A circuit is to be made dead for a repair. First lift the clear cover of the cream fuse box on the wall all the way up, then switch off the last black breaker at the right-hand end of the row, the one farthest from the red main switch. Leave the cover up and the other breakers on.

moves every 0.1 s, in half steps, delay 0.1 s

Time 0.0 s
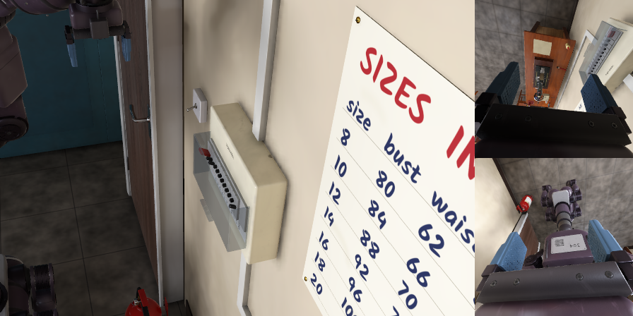C538 R338667456500600499405500467094e256640480 L438640505499600500594500533094e369631542

hold
L512506496504504495500
L529518489510510484500e496510463
L552532478520516473500e488522428
L572544467527522463500e485536402
L591552461535530453500e485550383
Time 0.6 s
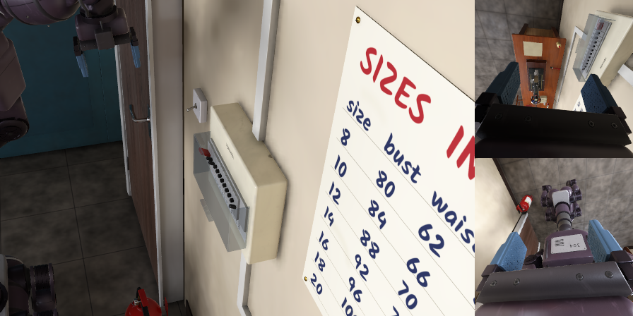C538 R338667456500600499405500467094e256640480 L448645502516598511596481522094e368635530

L605556464543534447500e484566374
L608552467548536445500e487566390
L606548468550536445500e490562412
L601544471553536448500e492558425
L596540473555536449500e495562429
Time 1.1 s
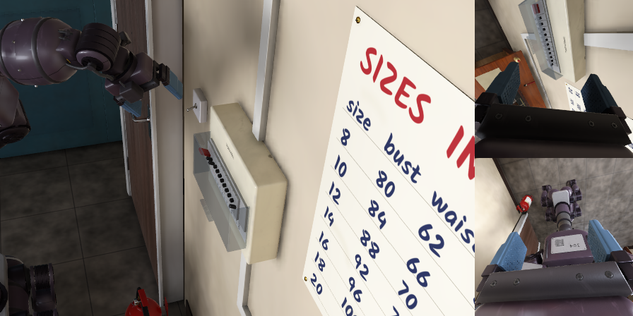C538 R338667456500600499405500467094e256640480 L474658494563570534578442477094e366650504

L591536474557534450500e498566432
L585534474559532450500e505562442
L577530473562530454500e510556453
L568528473563530456500e514570448
L557526469563528458500e517602430
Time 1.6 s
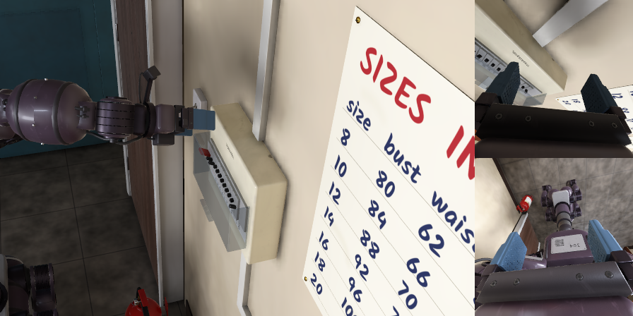C538 R338667456500600499405500467094e256640480 L493666488590524537544441432094e367662493

L548526465564526460500
L534524461563522462500
L522522461562516466500
L514520458562514468500
L507518456563512469500
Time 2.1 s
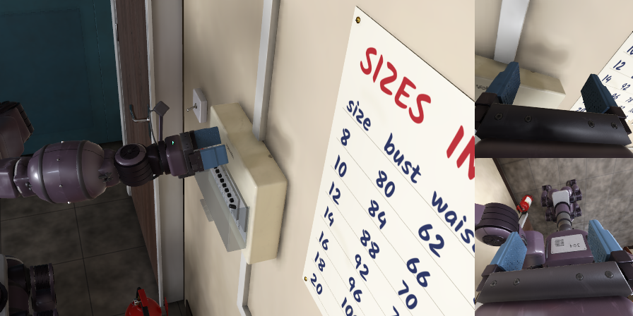C538 R338667456500600499405500467094e256640480 L503671479595475517513484402094e375704474

L502522450567510470500
L496528448571506471500
L494534449575504473500
L488548454576502475500
L484568459575500477500
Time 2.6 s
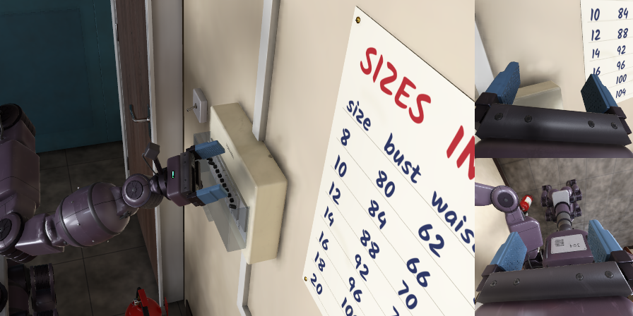C538 R338667456500600499405500467094e256640480 L503679467587453487510543410094e390749479

L475594468570498481500e554664590
L467618478563496483500
L465630490555492487500
L468632500547490491500
L475632506542486493500
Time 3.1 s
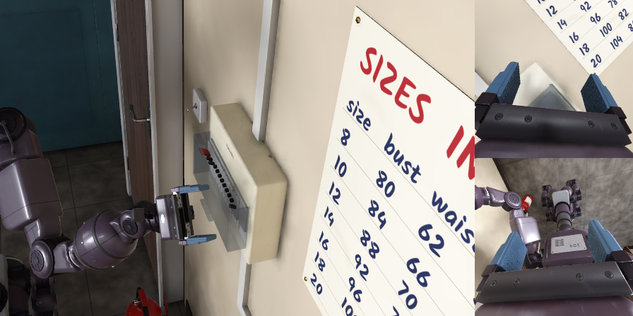C538 R338667456500600499405500467094e256640480 L496704462583455468520579442094e396779496

L482634515540484495500
L489632521539482496500e464574564
L494630532539480496500e466568564
L500626544539478496500e466560562
L507622555539476496500e467554559
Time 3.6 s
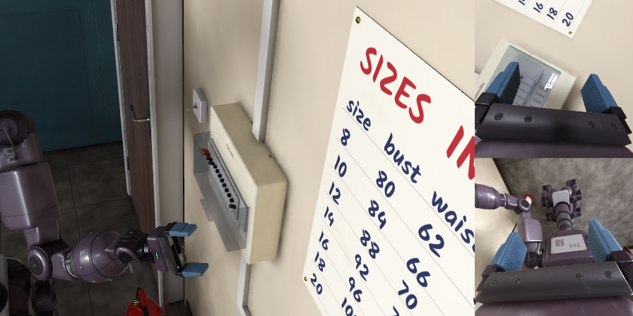C538 R338667456500600499405500467094e256640480 L492741469587465467530593481094e385803515

L521598575535476495500e481542557
L534574592531476496500e497532554
L547534592523478495500e519516544
L553506575514482496500e535504533
L545484547505488497500
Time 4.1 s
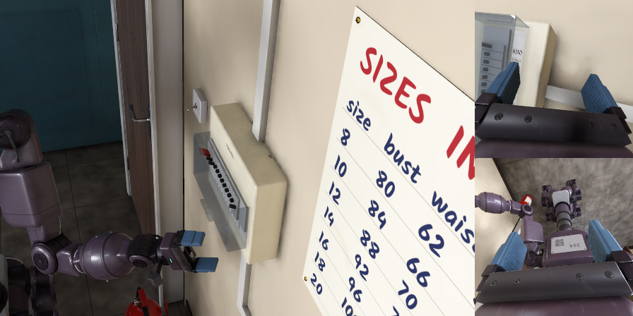C538 R338667456500600499405500467094e256640480 L499756487592468475535593509094e384810526

L535482527503494499500
L520484511501498498500
hold
hold
hold
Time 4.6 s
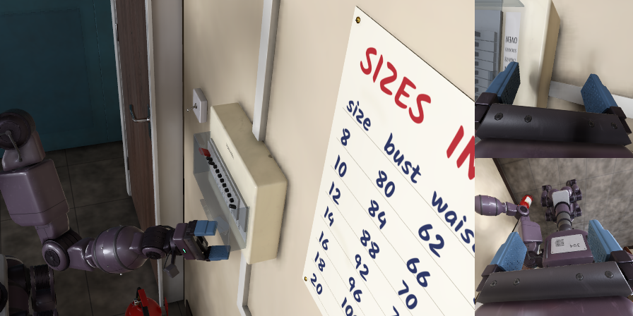C538 R338667456500600499405500467094e256640480 L505753492592468478536593512094e391809529

L500500500
hold
L504490501
L507476498499498502500
L499464496
L486460491
L466458488499500502500
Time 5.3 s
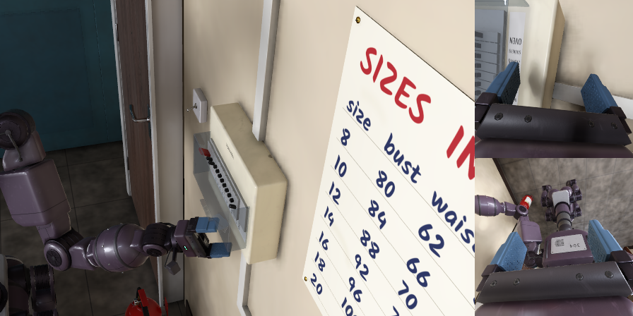C538 R338667456500600499405500467094e256640480 L506748492593468479535593512094e393807527

L449452483497500503500
L441440480497500503500
L445432481499500504500e495490477
L456428485498500506500
L465428490497500508500
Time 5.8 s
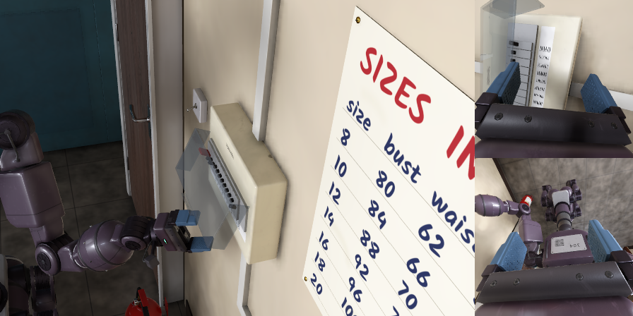C538 R337667455500600499405500467094e256640480 L493738487593469479533594512093e388807523

L472426490497500508500
L479424493496500507500
L489422496495500509500e532460462
L496422501
L505426504497500508500
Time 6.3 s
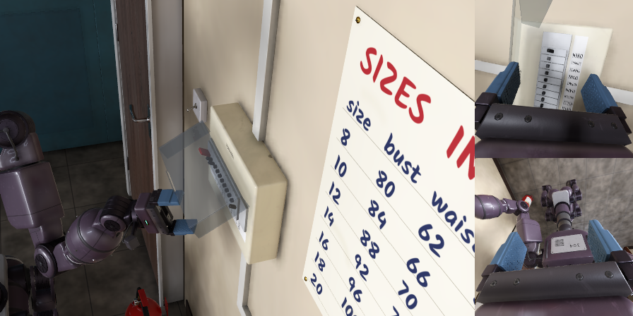C538 R337667456500600499405500467094e256640480 L484718484594473480529595510094e393799514

L511432504497500508500
L517440506496500507500
L519452506496500505500
L513464506499500504500
L509474505
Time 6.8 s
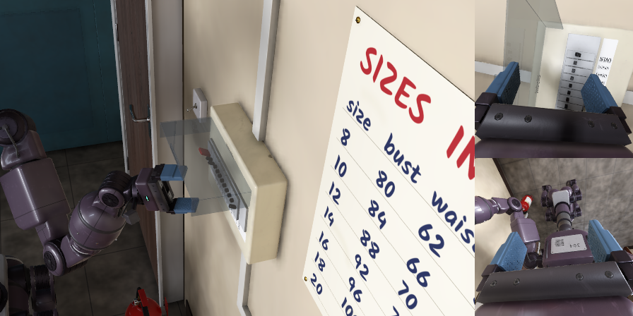C538 R338667456500600499405500467094e256640480 L487704485595477480525596509094e400789508

L503486503
L502494501
hold
hold
L506518496497500508500e496502499
L514540490495500515500
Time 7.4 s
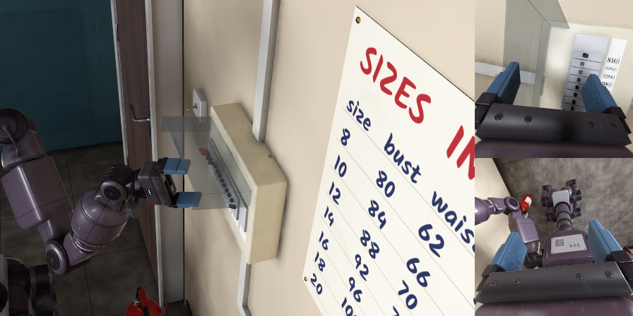C538 R338667456500600499405500467094e256640480 L488701486595478480524597509093e402787507

L531558477493500521500
L544560464492500523500
L553552461492500523500
L554540465493500521500
L551530479494500519500
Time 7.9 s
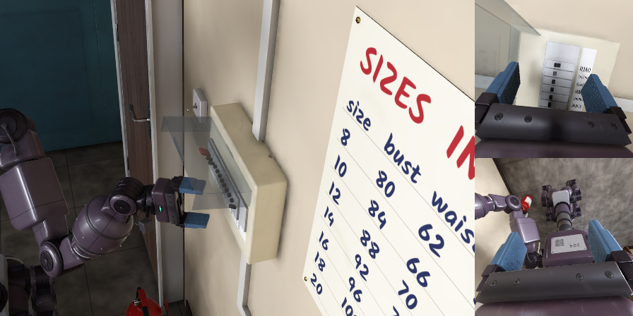C538 R338667456500600499405500467094e256640480 L498714479598494481507600502094e400784502

L546522488495500515500
L539516498496500511500
L527510501499500510500
Le513494504
hold
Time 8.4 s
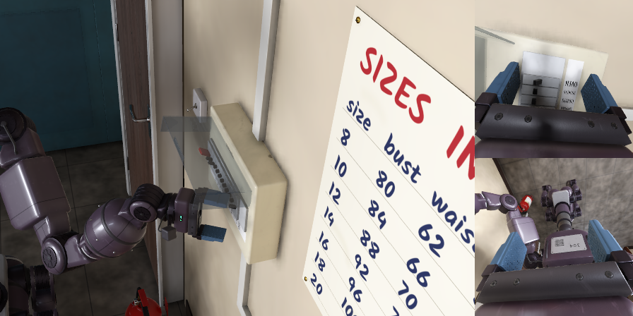C538 R338667456500600499405500467094e256640480 L508719477598505482495600498094e403779500

L500500500
hold
L502502501
L504512501500502500500
L505524504
L503530503
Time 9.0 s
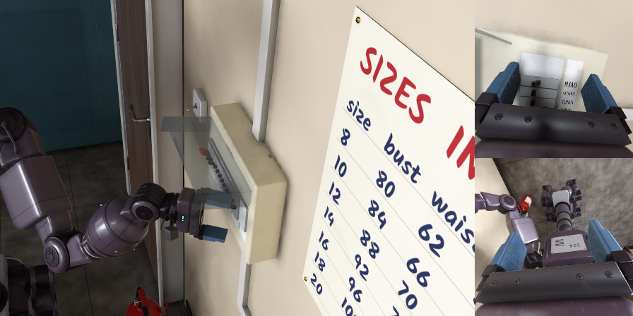C538 R338667456500600499405500467094e256640480 L508720477598505481495600498094e404780501

L502526501
L501520498
L503522499500500500500
L504518499
L504512501
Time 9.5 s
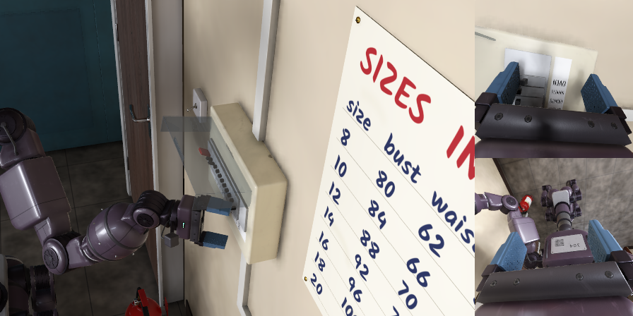C538 R337667456500600499405500467094e256640480 L508726477598504481496600498094e402784504

hold
hold
hold
hold
L480502491
L456500479
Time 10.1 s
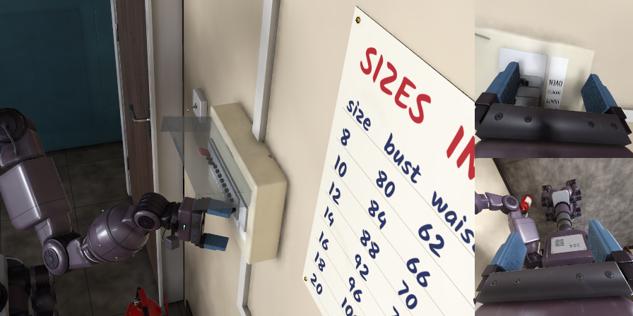C538 R338667456500600499405500467094e256640480 L508727477598504481496600499094e402784504

L428496457498502499500
L417492445e446510479
L426496443e456510485
L450498455e479508495
L475500475e492504499
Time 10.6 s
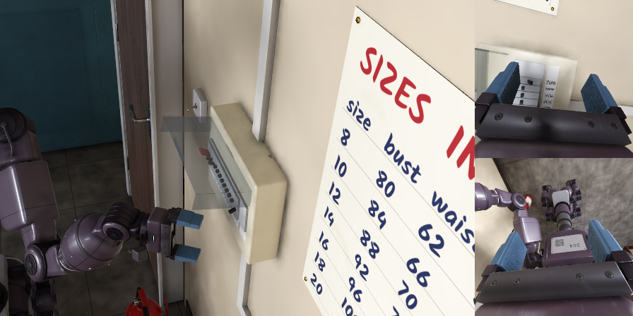C538 R337667456500600499405500467094e256640480 L491726466598504480496600498094e391786499

hold
hold
hold
hold
hold
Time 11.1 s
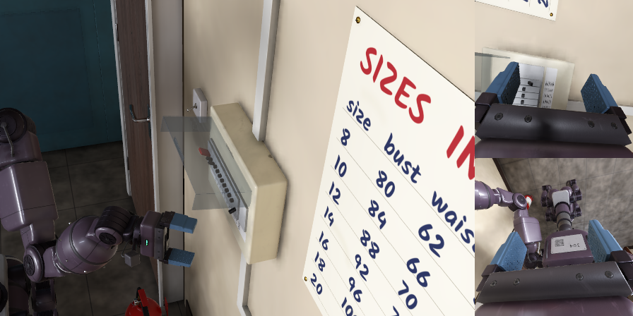C538 R338667456500600499405500467094e256640480 L489726464598504480496600498094e390787499

L502500501
hold
hold
hold
hold
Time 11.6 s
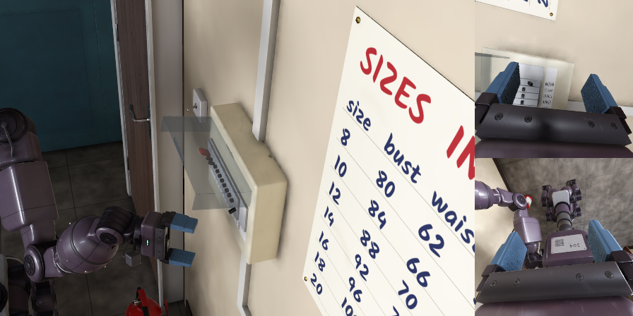C538 R338667456500600499405500467094e256640480 L490726464598504480496600498094e390787499

hold
hold
hold
hold
hold
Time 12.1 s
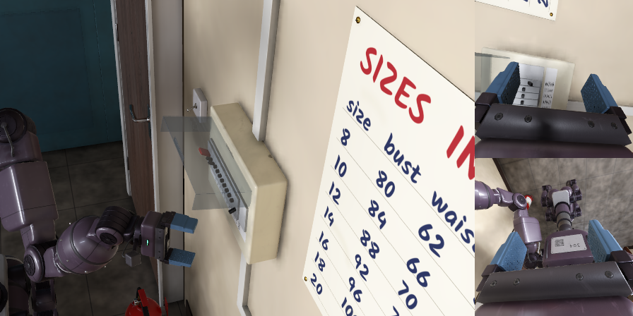C538 R338667456500600499405500467094e256640480 L490726464598504480496600498094e390787499

done
